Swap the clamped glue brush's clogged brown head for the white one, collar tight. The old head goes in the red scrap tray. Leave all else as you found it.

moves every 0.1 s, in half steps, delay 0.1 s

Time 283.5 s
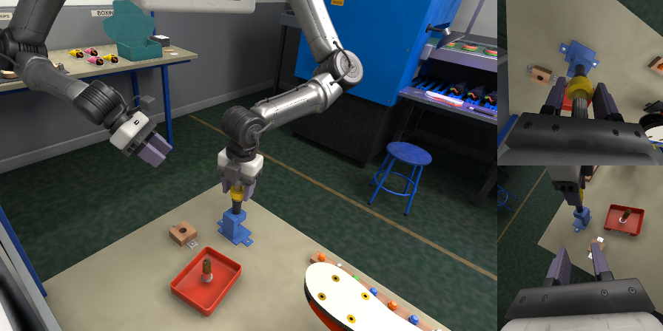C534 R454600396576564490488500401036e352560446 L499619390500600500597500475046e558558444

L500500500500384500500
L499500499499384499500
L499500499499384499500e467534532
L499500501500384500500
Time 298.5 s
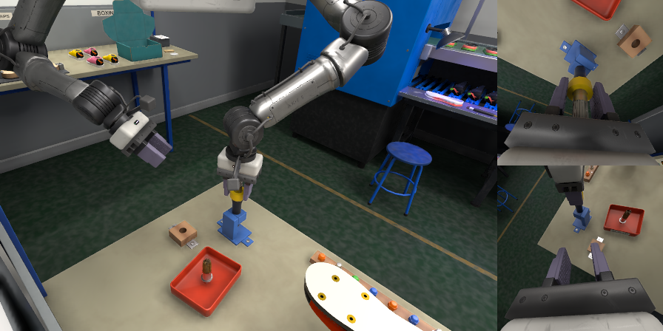C534 R454600396576564490488500401036e352560446 L499619389500600500405500530038e560526418

L499500501500514500504
L499500501500516500500
hold
hold
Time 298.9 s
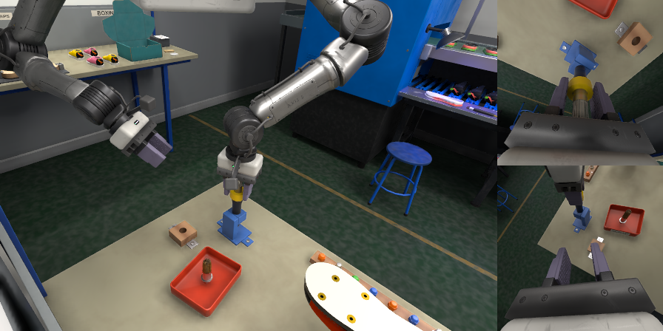C534 R454600396576564490488500401036e352560446 L499619389500600500406500535038e560526417

hold
hold
L499500501500504500514
hold
hold
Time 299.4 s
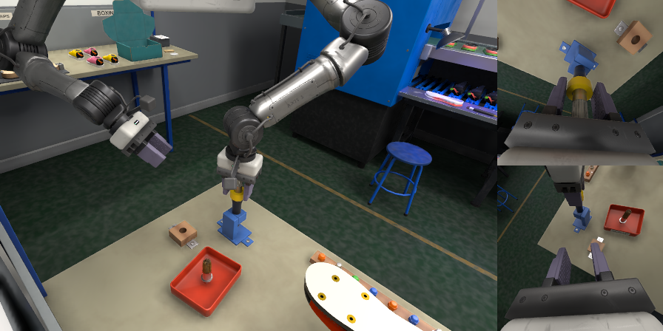C534 R454600396576564490488500401036e352560446 L499619390500600500407500536051e560526417

hold
L501496499
L501486499
L501466499
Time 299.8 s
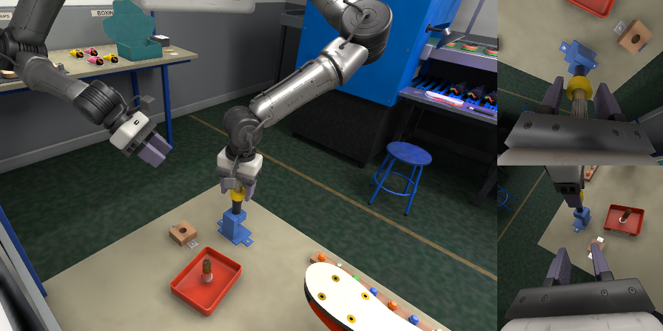C534 R454600396576564490488500401036e352560446 L499618390500600500407500537052e560525417

L500446500
L503430500
L507422504e524442492
L523424511
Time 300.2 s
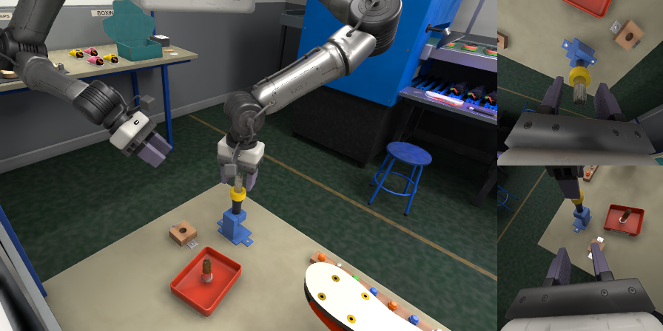C534 R454600396576564490488500401036e352560446 L499607390500600500407500537052e564516416

L542430520
L558442526
L563454529
L552468524
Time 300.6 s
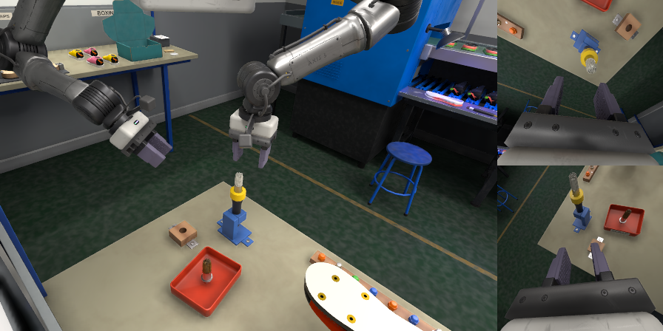C534 R454600396576564491488500401036e352560446 L508593394500600499407500537052e576506421

L535478519
L519488509
hold
hold
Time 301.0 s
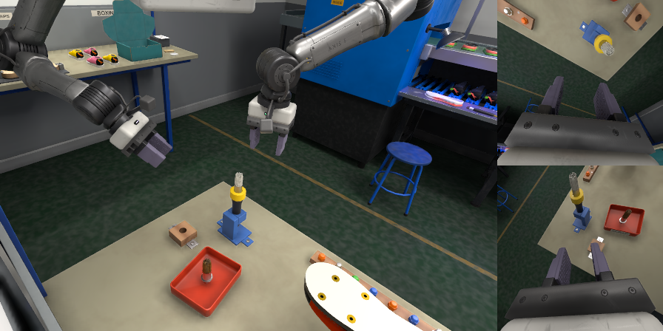C534 R454600396576564490488500401036e352560446 L515589397500600500407500537052e580503425

hold
hold
hold
hold
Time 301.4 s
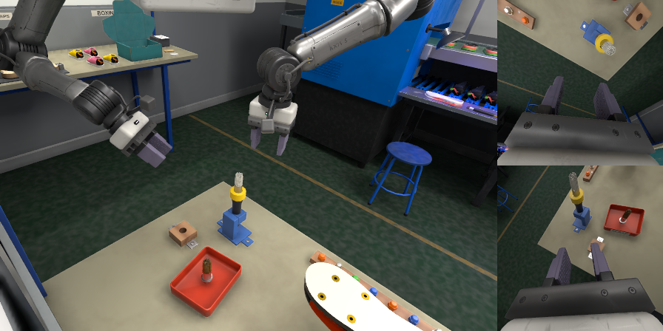C534 R454600396576564490488500401036e352560446 L515589397500600500407500537052e580503424

hold
hold
hold
hold
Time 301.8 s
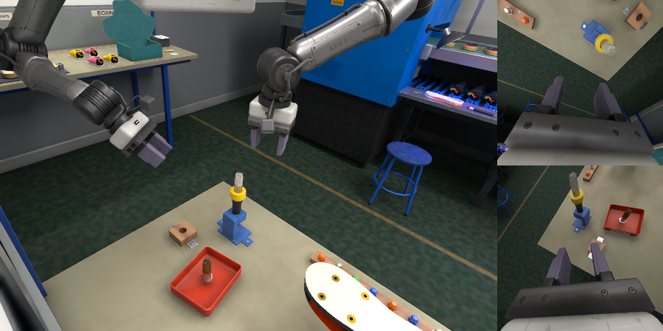C534 R454600396576564490488500401036e352560446 L515589397500600500407500537052e580503424

done
